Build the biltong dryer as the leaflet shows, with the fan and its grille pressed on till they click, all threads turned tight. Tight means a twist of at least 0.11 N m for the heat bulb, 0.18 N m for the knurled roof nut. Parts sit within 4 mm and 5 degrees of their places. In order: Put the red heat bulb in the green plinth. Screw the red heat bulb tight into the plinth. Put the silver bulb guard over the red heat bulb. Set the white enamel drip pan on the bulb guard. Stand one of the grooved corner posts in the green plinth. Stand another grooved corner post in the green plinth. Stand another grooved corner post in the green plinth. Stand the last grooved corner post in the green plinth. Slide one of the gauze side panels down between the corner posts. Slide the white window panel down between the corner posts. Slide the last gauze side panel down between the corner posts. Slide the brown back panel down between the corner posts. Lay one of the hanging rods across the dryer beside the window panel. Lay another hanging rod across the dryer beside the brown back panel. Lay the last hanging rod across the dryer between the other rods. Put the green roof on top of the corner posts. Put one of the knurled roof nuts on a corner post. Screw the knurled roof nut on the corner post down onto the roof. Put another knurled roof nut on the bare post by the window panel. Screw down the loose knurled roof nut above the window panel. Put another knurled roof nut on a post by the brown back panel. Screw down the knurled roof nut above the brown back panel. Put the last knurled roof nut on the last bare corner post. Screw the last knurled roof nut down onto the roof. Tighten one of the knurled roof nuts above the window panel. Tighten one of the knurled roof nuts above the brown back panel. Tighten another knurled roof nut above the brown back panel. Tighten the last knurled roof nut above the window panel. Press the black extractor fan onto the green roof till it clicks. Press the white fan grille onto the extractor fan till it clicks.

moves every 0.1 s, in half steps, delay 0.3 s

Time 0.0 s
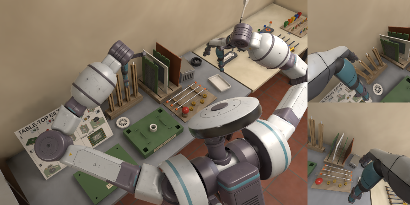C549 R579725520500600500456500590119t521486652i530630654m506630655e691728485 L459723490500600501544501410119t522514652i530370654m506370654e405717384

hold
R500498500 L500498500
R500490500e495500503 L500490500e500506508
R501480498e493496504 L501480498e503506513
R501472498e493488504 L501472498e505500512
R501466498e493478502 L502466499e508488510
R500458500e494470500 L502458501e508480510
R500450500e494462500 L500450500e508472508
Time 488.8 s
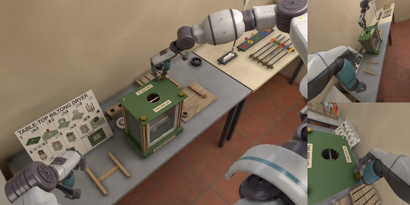C549 R507734503500600500400500507000t506543653i538569655m509556587e641645496 L437700343500600500492500400077t521491654i530394655m506393654e488635221

Rt513507498i494493497
Rt512509497i495493497
Rt511510497i496493497
Rt505499500i496503500
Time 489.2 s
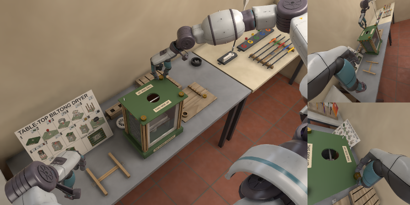C549 R507735503500600500400500507007t512537653i531573655m509556587e641645496 L437700343500600500492500400077t521491654i530394655m506393654e488635221

Rt503497500i498505500
Rt501496500i500506500
Rt496498499i505503500
Rt488502500i511499501
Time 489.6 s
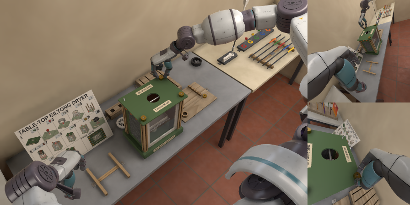C549 R507735503500600500400500507011t519535653i524575655m509556587e641645496 L437700343500600500492500400077t521491654i530394655m506393654e488635221

Rt484507500i515494501
Rt486509500i513492500
Rt495509500i506492499
Rt503510500i498492499
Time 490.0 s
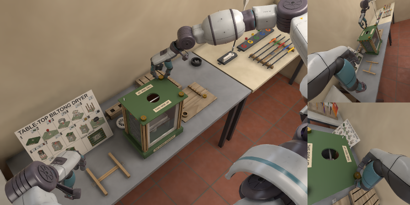C549 R507735503500600500400500507015t516532653i529579655m509556587e641645496 L437700343500600500492500400077t521491654i530394655m506393654e488635221

Rt508511499i494490498
Rt509506500i494492498
Rt509505500
Rt509504500i495494498
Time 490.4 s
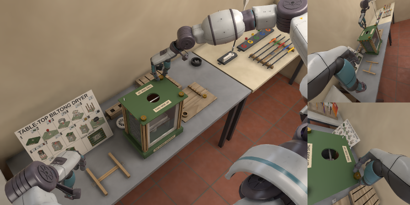C549 R507735503500600500400500507000t504542653i540570655m509556587e641645496 L437700343500600500492500400077t521491654i530394655m506393654e488635221

Rt510504499i494495497
Rt511504498i493495497
Rt512505498i493495497
Rt513507498i494494497
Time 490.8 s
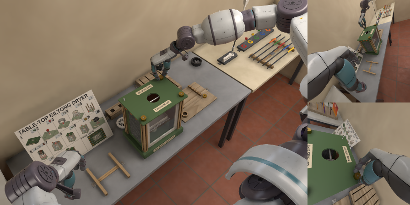C549 R507734502500600500400500507000t507542653i537569655m509556587e641645496 L437700343500600500492500400077t521491654i530394655m506393654e488635221

Rt513508498i495493497
Ri496493497
Rt507500500i496502500
Rt504497500i497504500
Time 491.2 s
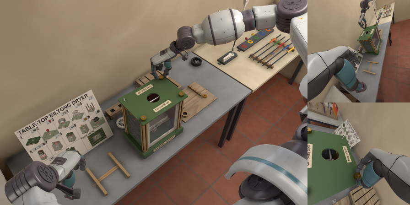C549 R507735503500600500400500507008t513537653i529573655m509556587e641645496 L437700343500600500492500400077t521491654i530394655m506393654e488635221

Rt503496499i499506500
Rt498497499i502504500
Rt491500500i508501501
Rt486505500i514496500
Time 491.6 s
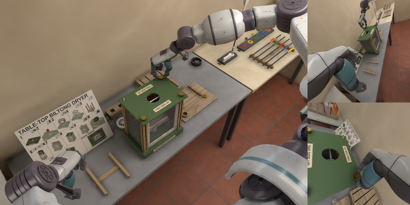C549 R507734502500600500400500507012t520534654i524576655m509556587e641645496 L437700343500600500492500400077t521491654i530394655m506393654e488635221

Rt485509500i515493500
Rt491510500i509492500
Rt499510500i501492500
Rt506510499i495490498
